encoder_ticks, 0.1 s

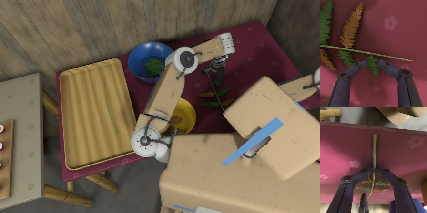R joints 121 -8 -110 120 -59 -14 94, 339 7 17, 35 23 -91, -54 84 0, 0, tips 0 -7 146, 0 9 146. L joints 112 -5 -120 55 -66 32 13, 512 80 30, 5 -10 -99, 78 63 -2, 20, tips 0 18 146, 0 -19 147. Torso joints 328. Base. Camera -167 151 949, 46 16 -88, 23 -97 -6
3420,1961,791,3415,1379,1884,3114,0,0,-7,146,0,9,146,3325,1990,682,2672,1296,2409,2196,20,0,18,146,0,-19,147,328,0,0,2048

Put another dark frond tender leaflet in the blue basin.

3420,1961,792,3415,1379,1884,3114,0,0,0,143,0,-2,141,3362,2031,691,2710,1276,2416,2178,5,0,11,144,0,-7,143,328,0,0,2048
